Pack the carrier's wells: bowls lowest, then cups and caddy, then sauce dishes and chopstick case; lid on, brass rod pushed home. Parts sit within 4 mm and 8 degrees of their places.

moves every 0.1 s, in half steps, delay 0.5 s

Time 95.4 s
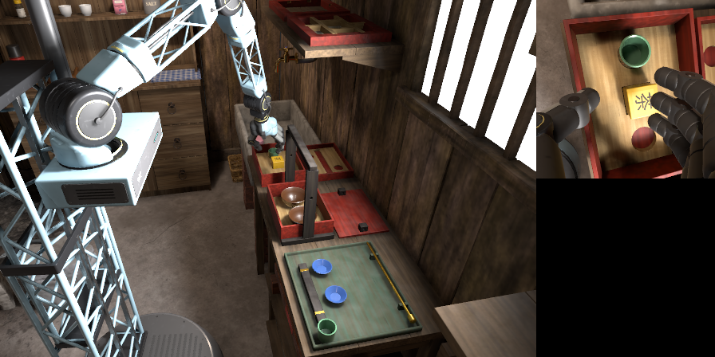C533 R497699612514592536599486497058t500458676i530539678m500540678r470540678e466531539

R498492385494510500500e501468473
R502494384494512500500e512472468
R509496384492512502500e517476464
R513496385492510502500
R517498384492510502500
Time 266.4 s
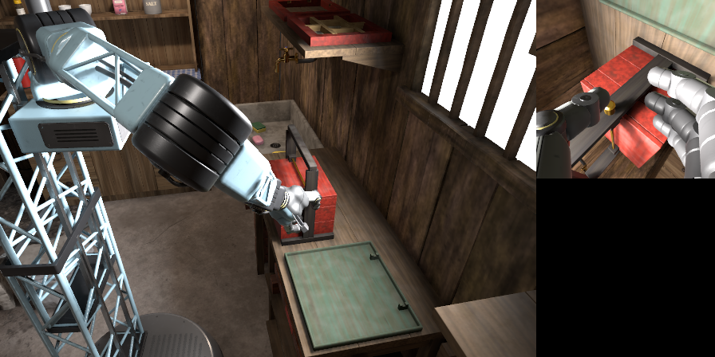C533 R529677475547568556424564487040t500469677i530532678m500532678r470546678e476546355

hold
hold
hold
hold
hold
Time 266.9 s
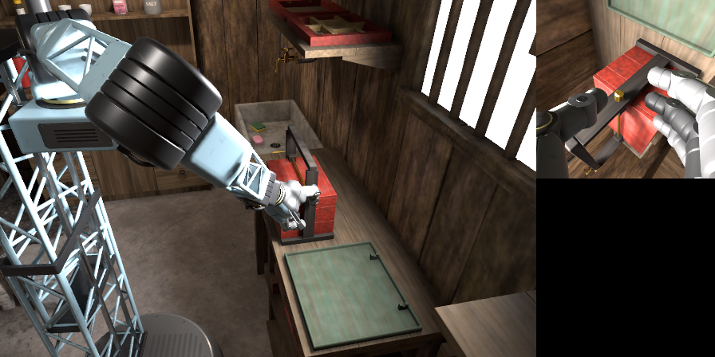C533 R527669468547568556424564486041t500468676i530532678m500532678r470546678e470539351

hold
hold
hold
hold
hold
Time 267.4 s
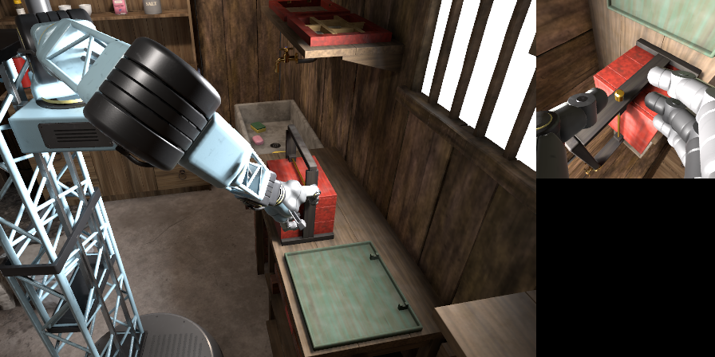C533 R527669468547568556424564487041t500468676i530532678m500532678r470546678e470539351

hold
hold
hold
hold
hold
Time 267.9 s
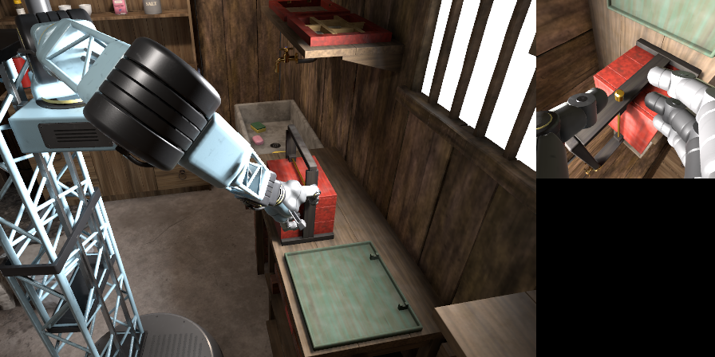C533 R527669468547568556424564487041t500468676i530532678m500532678r470546678e470539351

done
